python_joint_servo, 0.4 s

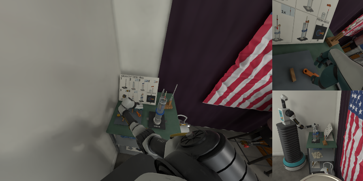R joints 25 1 58 -36 -84 95, 492 -351 69, 1 0 -100, -2 -100 0, 30, tips 15 25 124, 24 70 126, 6 70 125, -10 40 66, -21 39 60. Torso joints 449. Base. Head -33 42. Camera 62 -50 799, 62 -41 -67, -55 -84 0
arm.servo_j([0.431, 0.025, 1.018, -0.632, -1.470, 1.653])
arm.gripper.move(0.030)
arm.move_thumb(0.015, 0.025, 0.124)
arm.move_index(0.024, 0.070, 0.126)
arm.move_middle(0.006, 0.070, 0.125)
arm.move_ring(-0.010, 0.040, 0.066)
arm.move_little(-0.021, 0.039, 0.060)
torso.move(0.449)
base.move(0.000, 0.000, 0.000)
head.move(-0.582, 0.733)

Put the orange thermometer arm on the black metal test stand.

arm.servo_j([0.435, 0.023, 0.995, -0.636, -1.456, 1.663])
arm.gripper.move(0.026)
arm.move_thumb(0.015, 0.029, 0.123)
arm.move_index(0.024, 0.067, 0.125)
arm.move_middle(0.006, 0.068, 0.124)
arm.move_ring(-0.010, 0.040, 0.065)
